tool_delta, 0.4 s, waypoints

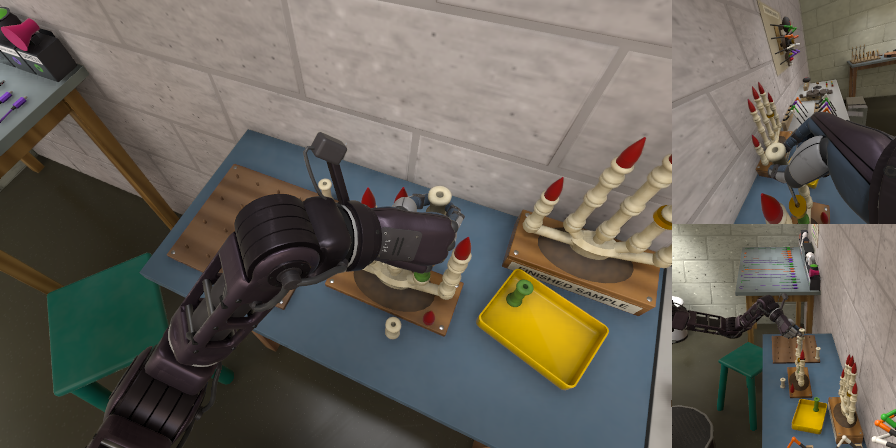R 84 391 249, 39 58 72, 88 0 -48, 6, tips 13 25 105, 13 50 105, 6 37 55, -8 34 50, -18 34 45. Base. Camera 672, -7 86 51, 100 8 0

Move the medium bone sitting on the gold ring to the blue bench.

R511501493500501500494t501506499i501494498m500500500r500499500l500500500 B500500500
